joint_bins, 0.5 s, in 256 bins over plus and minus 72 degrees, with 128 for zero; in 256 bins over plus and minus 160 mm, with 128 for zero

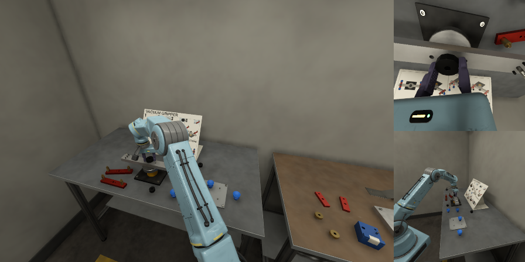R joints 11 48 12 68 -32 77 12, 692 -53 115, 0 1 -100, 54 84 0, 40. Torso joints 501. Base. Camera 12 128 664, 68 -54 -50, -62 -79 0

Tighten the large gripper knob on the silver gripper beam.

119 131 105 121 145 132 220 108 128 128 128 128
